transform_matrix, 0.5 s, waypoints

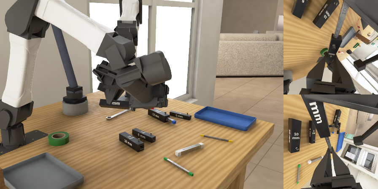R 376 -61 118, 2 80 -59, -25 58 78, 7. L 269 -96 119, -8 -68 -73, 30 -72 63, 21. Camera 780 -692 380, -53 80 -29, 83 56 2
right matrix: -0.968 -0.249 0.022 0.376 -0.130 0.579 0.805 -0.061 -0.213 0.776 -0.593 0.118; gripper: 0.007
left matrix: 0.951 0.300 -0.081 0.269 0.168 -0.716 -0.677 -0.096 -0.261 0.630 -0.731 0.119; gripper: 0.021

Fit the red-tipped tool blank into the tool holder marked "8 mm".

right matrix: -0.971 -0.239 0.018 0.349 -0.129 0.585 0.801 -0.072 -0.202 0.775 -0.598 0.117; gripper: 0.000
left matrix: 0.950 0.303 -0.073 0.271 0.175 -0.714 -0.678 -0.095 -0.257 0.631 -0.732 0.119; gripper: 0.011
